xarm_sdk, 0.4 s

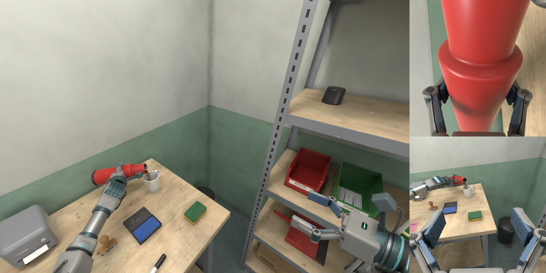R 232 -378 1273, 95 26 -14, 26 -97 -5, 96. L 875 16 1029, 92 -17 -35, -36 -2 -93, 71. Base. Camera 117 -48 1629, 75 -41 -52, -48 -88 0
right.set_servo_cartesian([231.6, -377.7, 1273.2, -161.7, -81.4, -3.2])
right.set_gripper_position(850)
left.set_servo_cartesian([875.5, 15.6, 1029.3, -110.4, -4.4, -99.1])
left.set_gripper_position(631)
base.move(0.0, 0.0, 0.0)

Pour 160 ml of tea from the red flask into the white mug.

right.set_servo_cartesian([230.7, -377.9, 1273.4, -162.2, -81.4, -2.7])
left.set_servo_cartesian([874.5, 15.3, 1032.9, -110.1, -3.0, -99.1])
left.set_gripper_position(545)
